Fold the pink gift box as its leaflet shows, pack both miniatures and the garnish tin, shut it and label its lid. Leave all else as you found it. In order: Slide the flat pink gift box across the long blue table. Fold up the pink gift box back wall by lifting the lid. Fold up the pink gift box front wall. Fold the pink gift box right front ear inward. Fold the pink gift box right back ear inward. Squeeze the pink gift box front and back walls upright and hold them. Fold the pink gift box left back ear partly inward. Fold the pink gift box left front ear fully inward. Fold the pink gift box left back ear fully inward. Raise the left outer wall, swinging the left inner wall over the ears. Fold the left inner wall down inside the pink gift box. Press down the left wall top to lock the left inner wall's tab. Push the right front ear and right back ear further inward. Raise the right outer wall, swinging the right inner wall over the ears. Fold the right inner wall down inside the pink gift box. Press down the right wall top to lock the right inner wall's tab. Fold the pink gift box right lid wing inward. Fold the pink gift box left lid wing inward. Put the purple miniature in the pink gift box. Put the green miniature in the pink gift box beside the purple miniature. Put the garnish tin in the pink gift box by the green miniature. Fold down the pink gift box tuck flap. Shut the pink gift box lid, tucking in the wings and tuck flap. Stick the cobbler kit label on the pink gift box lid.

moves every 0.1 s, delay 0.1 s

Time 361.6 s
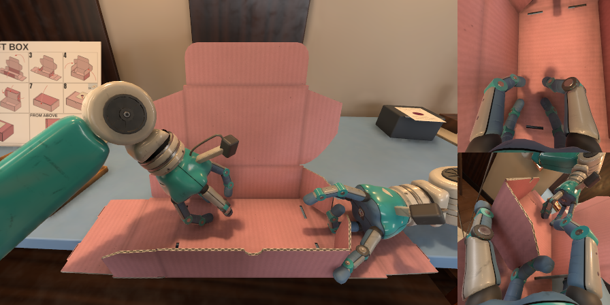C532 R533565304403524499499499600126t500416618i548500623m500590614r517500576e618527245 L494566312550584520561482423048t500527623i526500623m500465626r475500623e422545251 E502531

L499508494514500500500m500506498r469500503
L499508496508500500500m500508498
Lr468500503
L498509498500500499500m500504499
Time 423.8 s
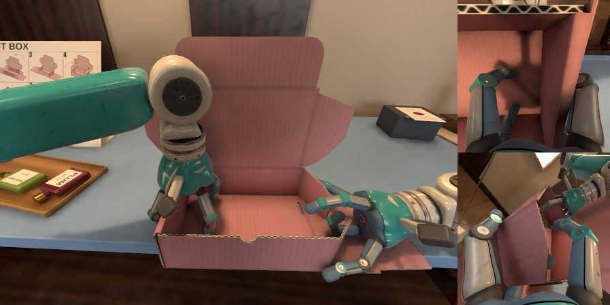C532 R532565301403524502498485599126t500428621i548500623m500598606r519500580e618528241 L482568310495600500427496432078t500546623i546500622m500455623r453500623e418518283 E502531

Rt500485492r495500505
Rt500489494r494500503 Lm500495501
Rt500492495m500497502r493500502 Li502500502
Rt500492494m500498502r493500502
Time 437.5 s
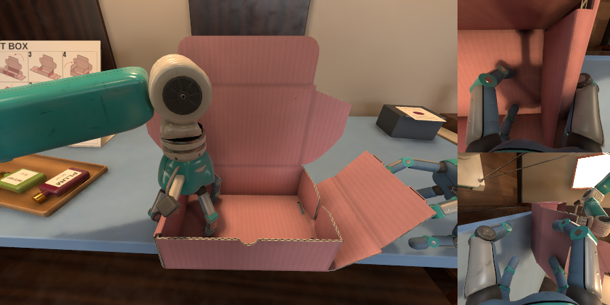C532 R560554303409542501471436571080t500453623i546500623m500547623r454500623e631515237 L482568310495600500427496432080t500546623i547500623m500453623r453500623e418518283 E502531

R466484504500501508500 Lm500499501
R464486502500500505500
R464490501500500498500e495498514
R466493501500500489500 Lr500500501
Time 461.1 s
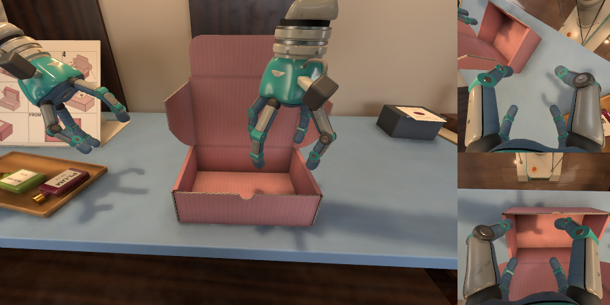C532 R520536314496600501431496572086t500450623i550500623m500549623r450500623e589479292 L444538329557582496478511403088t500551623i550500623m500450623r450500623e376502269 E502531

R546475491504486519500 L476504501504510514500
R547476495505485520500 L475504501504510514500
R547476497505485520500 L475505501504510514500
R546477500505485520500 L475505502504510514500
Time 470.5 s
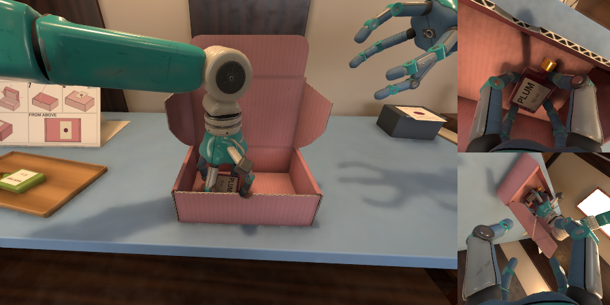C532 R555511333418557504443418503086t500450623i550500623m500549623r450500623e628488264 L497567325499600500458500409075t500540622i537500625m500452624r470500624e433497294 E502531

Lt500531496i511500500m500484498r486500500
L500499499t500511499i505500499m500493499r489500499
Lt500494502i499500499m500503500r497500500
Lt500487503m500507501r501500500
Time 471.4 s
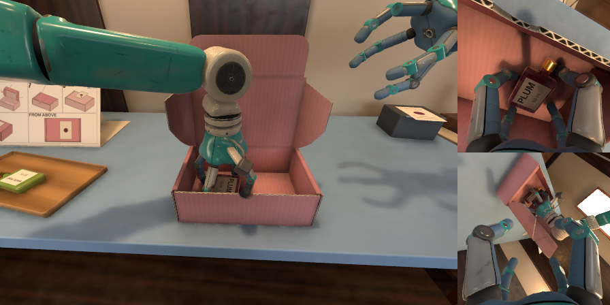C532 R555511333418557504443418503086t500450623i550500623m500549623r450500623e628488264 L497567325499600500458500409091t500552623i541500623m500447623r458500623e433497294 E502531

hold
L500484499
L500468499
L500456499
L500450498
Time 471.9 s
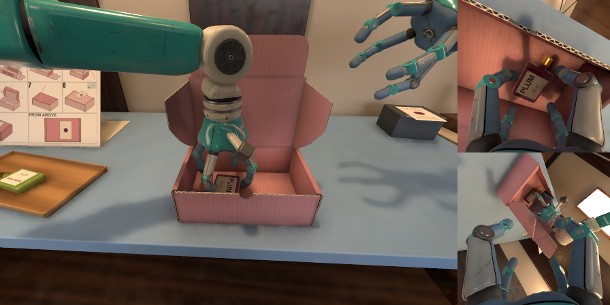C532 R555511333418557504443418503086t500450623i550500623m500549623r450500623e628488264 L497556325499600500458500409091t500552623i541500623m500447623r458500623e431492296 E502531

L500446498e495471507
L499446498e495470506
L497445496e494471505
L493446494e491474503
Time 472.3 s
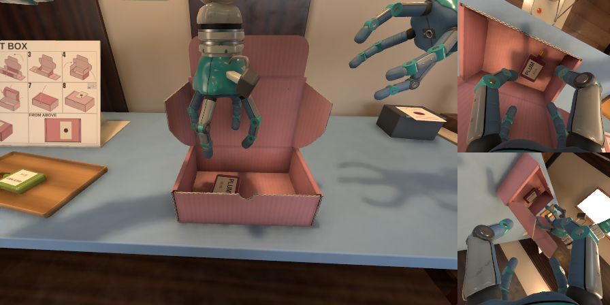C532 R555511333418557504443418503086t500450623i550500623m500549623r450500623e628489264 L496533325499600500458500409091t500552623i541500623m500447623r458500623e429480299 E502531

L489447492e488473502
L483450492
L472461497500501500500
L460472504500502500500
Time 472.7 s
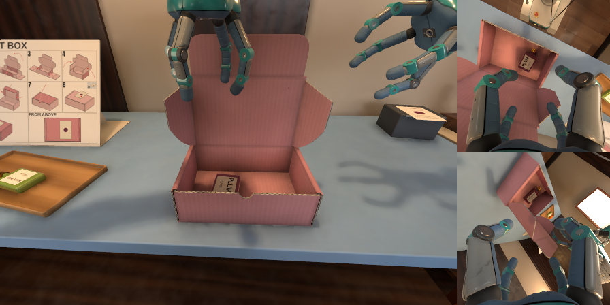C532 R555511333418557504443418503086t500450623i550500623m500549623r450500623e628488265 L488512323499600501458500409091t500551623i541500623m500447623r458500623e421469299 E502531

L452486511500503500500
L449495515500503500500
L449499515499504501500
L450499515500504501500
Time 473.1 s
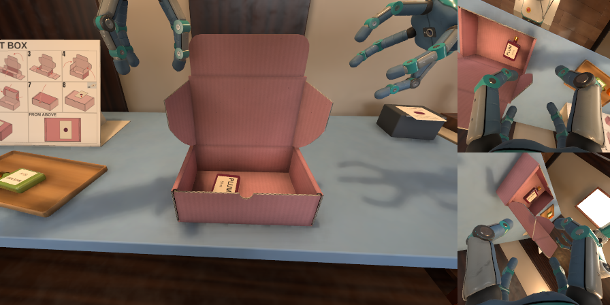C532 R555511333418557504443418503086t500450623i550500623m500549623r450500623e628488264 L470509328500600500454500411091t500551623i541500623m500447623r458500623e408468296 E502531

L449504512500503500500
L449510509500503500500
L451517505500504500500e465505481
L452521501501504500500
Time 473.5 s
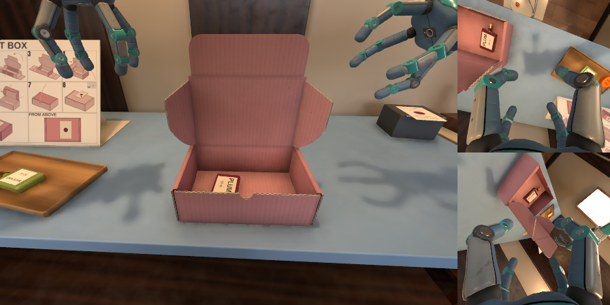C532 R555511333418557504443418503086t500450623i550500623m500549623r450500623e628488264 L448512333500600500449500414091t500551623i541500623m500447623r458500623e393470290 E502531

L453524499501504501500
L453524499500503501500
L453525499500503500500
L454525499500504500500
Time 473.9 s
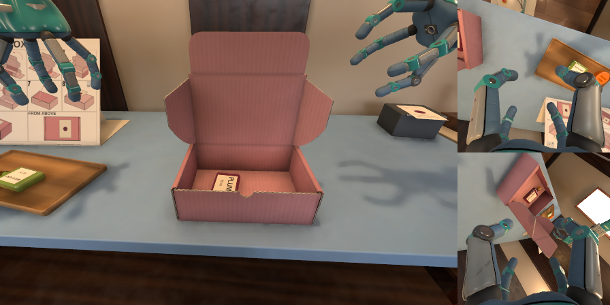C532 R555510333418557504443418503086t500450623i550500623m500549623r450500623e628488265 L427523333499600500445500417091t500551623i541500623m500447623r458500623e379472281 E502531

L454525499500504500500
L453524499500503500500
L453524499500503501500
L453524499501503501500e487504483
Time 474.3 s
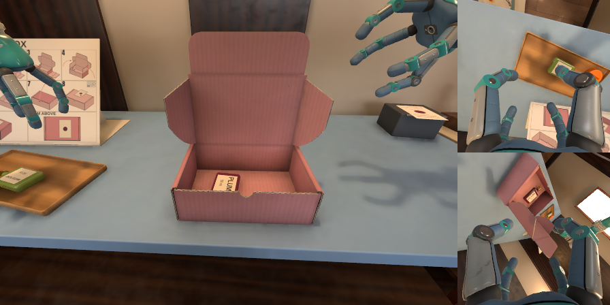C532 R555510333418557504443418503086t500450623i550500623m500549623r450500623e628488265 L404535333499600500440499420091t500551623i541500623m500447623r458500623e368476270 E502531

L453525499501504500500e488503483
L456523499500504500500e491504486
L473514498
L491503499
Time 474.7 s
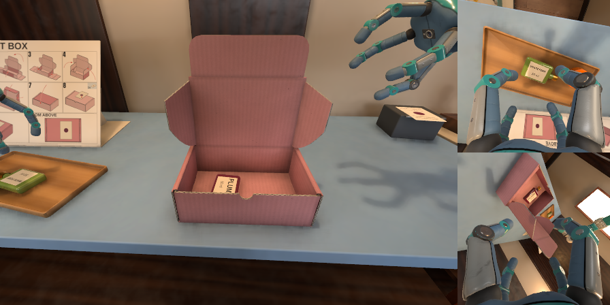C532 R555511333418557504443418503086t500450623i550500623m500549623r450500623e628489265 L388546332499600500436499423091t500551623i541500623m500447623r458500623e365479265 E502531

hold
hold
Lt500490500i510500500m500510500r490500500
Lm500511500
Lm500510500
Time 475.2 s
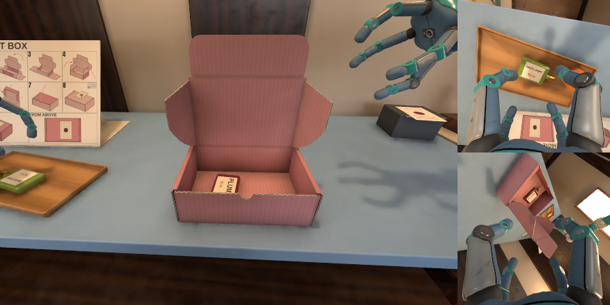C532 R555511333418557504443418503086t500450623i550500623m500549623r450500623e628488264 L387546332499600500436499423082t500547623i545500624m500451623r455500624e365479265 E502531

hold
hold
hold
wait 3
L501518499500499500500
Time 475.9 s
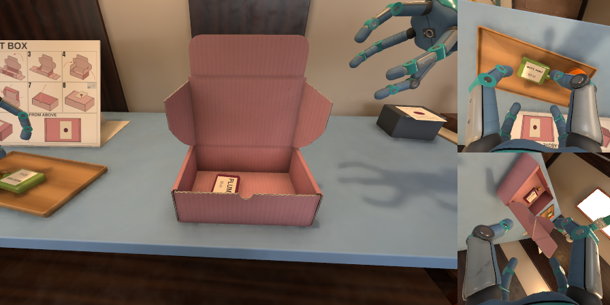C532 R555511333418557504443418503086t500450623i550500623m500549623r450500623e628488264 L387546332499600500436499423070t500542623i551500623m500458623r449500624e365479265 E502531

L501537499500498500500
L501541499500498500500
L500533500
L500525500501499500500
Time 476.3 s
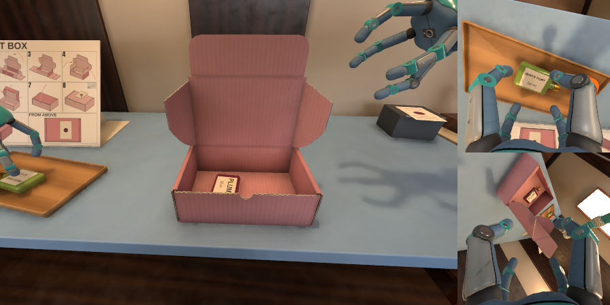C532 R555511333418557504443418503086t500450623i550500623m500549623r450500623e628488264 L387560332499600500438499422070t500542623i551500623m500458623r449500624e367487266 E502531

L500518499
L500509499
hold
hold
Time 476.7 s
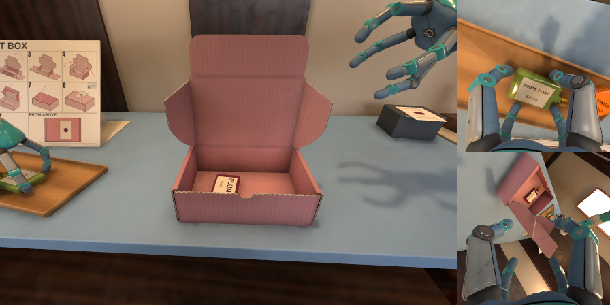C532 R555511333418557504443418503086t500450623i550500623m500549623r450500623e628488264 L387567332499600500438500421070t500542623i551500623m500458623r449500623e368490266 E502531

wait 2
Lt500490500i491500500m500509500r508500500
Lt500488500i489500500m500512500r512500500
hold
Lt500492500i491500500r508500500
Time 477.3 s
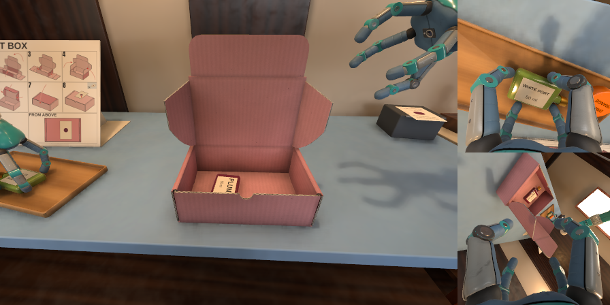C532 R555511333418557504443418503086t500450623i550500623m500549623r450500623e628488264 L387567332499600500438500421055t500534623i545500624m500465623r454500624e368490266 E502531

Lt500490498i487500498m500509499r512500498
Lt500487497i484500497m500513498r516500497
Lt500485496i482500497m500516497r518500497
Lt500483495i481500497m500517496r519500497
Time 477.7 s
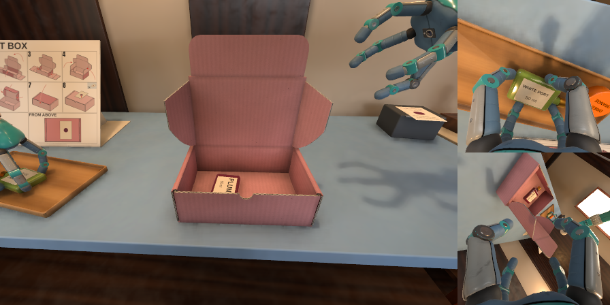C532 R555511333418557504443418503086t500450623i550500623m500549623r450500623e628488264 L387567332499600500438500421052t500532624i544500623m500466624r456500623e368490266 E502531

Lt500482494m500518495
hold
hold
L500487499
L500474499500500501500
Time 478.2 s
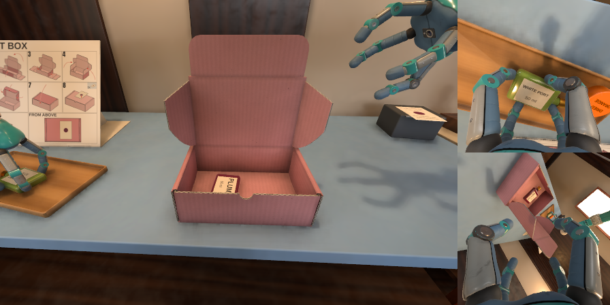C532 R555511333418557504443418503086t500450623i550500623m500549623r450500623e628488264 L387567332499600500438500421052t500531624i544500624m500466624r456500623e368489266 E502531

L501459499
L505451499500501500500e494473499
L516451499500506499500e497477501
L530458499500512499500e502483506
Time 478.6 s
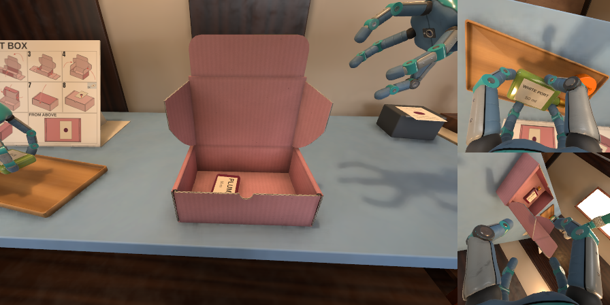C532 R555511333418557504443418503086t500450623i550500623m500549623r450500623e628488264 L389549332499600501437500422052t500531624i544500624m500466624r456500623e365479266 E502531

L541465499500516500500e507490511
L545470500500518500500e511493515
L547472500500518500500
L547473500500518500500
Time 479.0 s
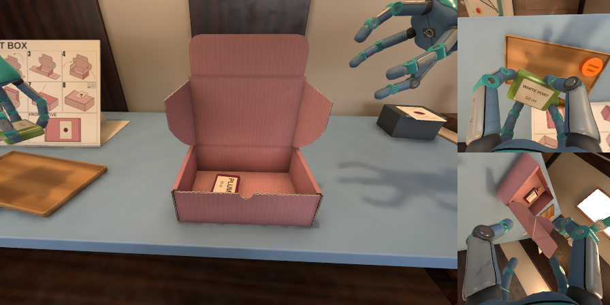C532 R555511333418557504443418503086t500450623i550500623m500549623r450500623e628488264 L404537332499600501422500437051t500531624i544500624m500466624r456500623e368476269 E502531

L547473500500518500500
L547472499500517500500
L547472499500517500500
L547472499500518500500
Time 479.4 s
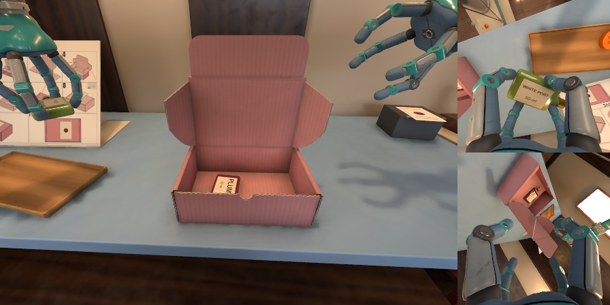C532 R555511333418557504443418503086t500450623i550500623m500549623r450500623e628489264 L427524333499600501407500463051t500531624i544500624m500466624r456500623e379473281 E502531

L547472500500518500500
L547473499500518500500
L548477496500518500500
L550482493500518500500e533489518
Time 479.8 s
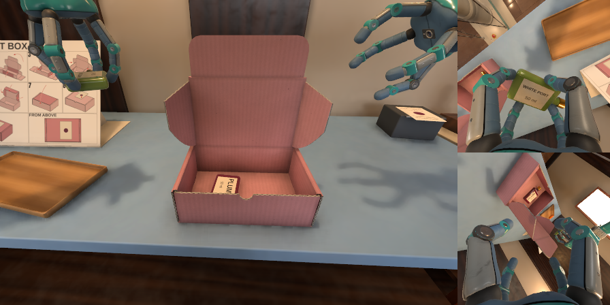C532 R555511333418557504443418503086t500450623i550500623m500549623r450500623e628489264 L445514333500600501401500486051t500531624i544500624m500466624r456500623e389470288 E502531

L551489488500518500500
L551494485500518500500
L550497483501518500500
L550499483501518500500
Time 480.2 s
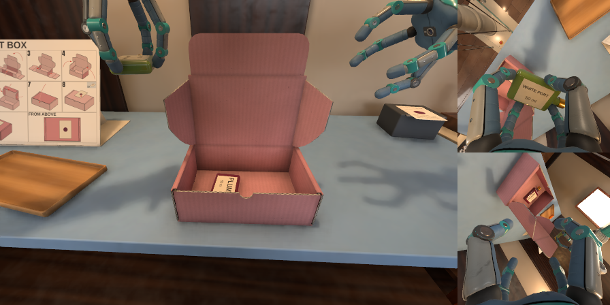C532 R555510333418557504443418503086t500450623i550500623m500549623r450500623e628488264 L469509328500600501401500517051t500531624i544500624m500466624r456500623e408467296 E502531

L551503483500518500500
L550508486500516500500
L546517492500510499500
L542527497
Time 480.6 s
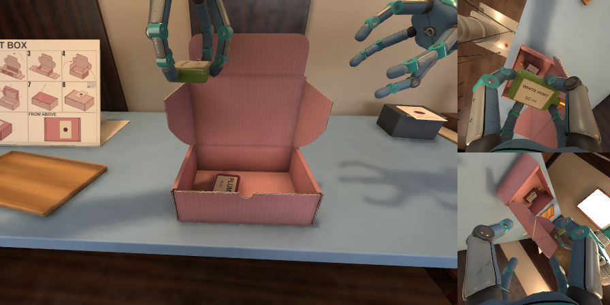C532 R555511333418557504443418503086t500450623i550500623m500549623r450500623e628488264 L489511322499600501408499539051t500531624i544500624m500466624r456500623e421468299 E502531

L539534499
L538536501
L537537502
L534534502
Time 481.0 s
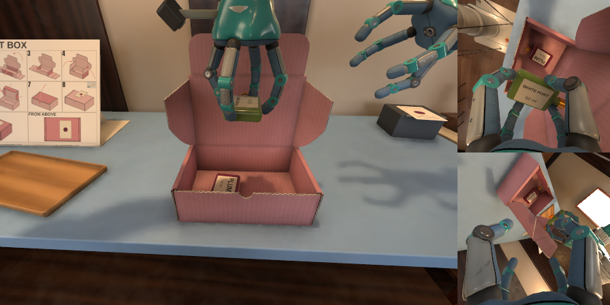C532 R555511333418557504443418503086t500450623i550500623m500549623r450500623e628488264 L508527322500600500409500541051t500531624i544500624m500466624r456500623e442477298 E502531

L521520500
L507506499
hold
hold
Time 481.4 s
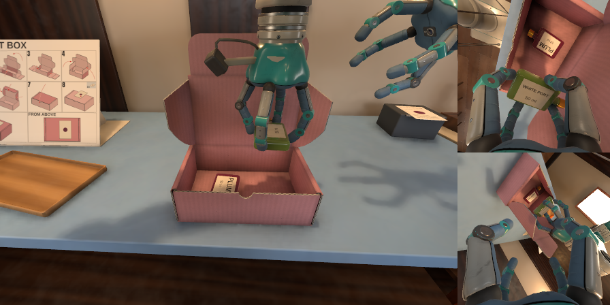C532 R555511333418557504443418503086t500450623i550500623m500549623r450500623e628488264 L516535322500600501409500541051t500531624i544500624m500466624r456500623e448480297 E502531

hold
hold
L498519501
L497539502e503518497
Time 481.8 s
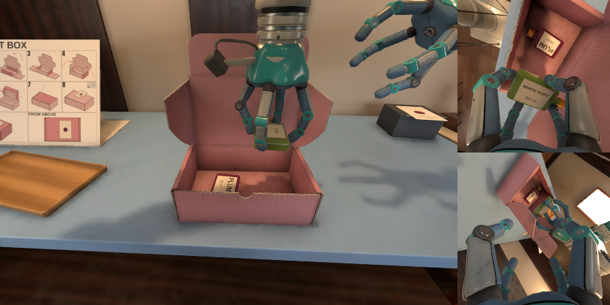C532 R555511333418557504443418503086t500450623i550500623m500549623r450500623e628488264 L516536323501600501409500541051t500531624i544500624m500466624r456500623e448482296 E502531

L496547502
L497544502
L498541501
L499535501
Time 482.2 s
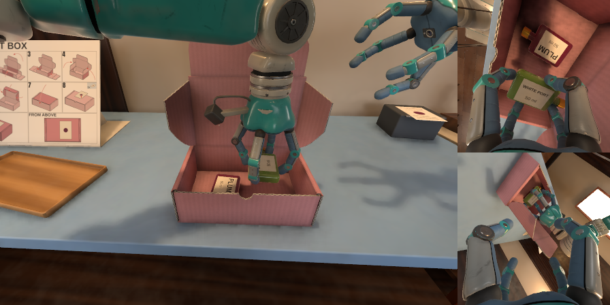C532 R555511333418557504443418503086t500450623i550500623m500549623r450500623e628488264 L514554323500600500409500541051t500531624i544500624m500466624r456500623e448489294 E502531

L500526500
L500516499
L500506499
hold
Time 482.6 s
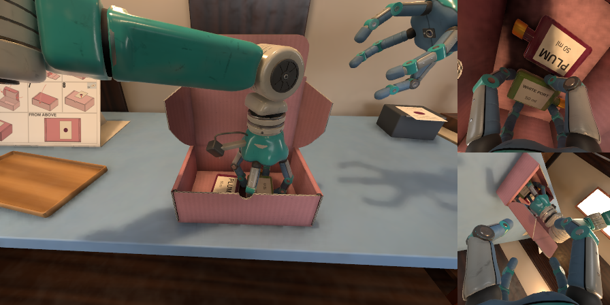C532 R555511333418557504443418503086t500450623i550500623m500549623r450500623e628488264 L514567324501600501409500542051t500531624i544500624m500466624r456500623e451496292 E502531

hold
L500500499
L500501499
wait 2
Lt500510500i508500500m500492500r492500500
Lt500522498i514500499m500486499r486500499
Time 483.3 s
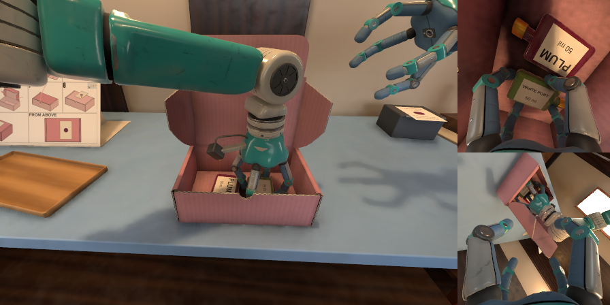C532 R555511333418557504443418503086t500450623i550500623m500549623r450500623e628488265 L514567324501600501409500541053t500532624i544500624m500466624r456500624e451496292 E502531

Lt500523498i519500499m500485500r481500499
Lt500523496i510500499m500490500r487500499
Lt500504499i498500500m500501500r501500500
Lt500492501i492500500m500506500r508500500
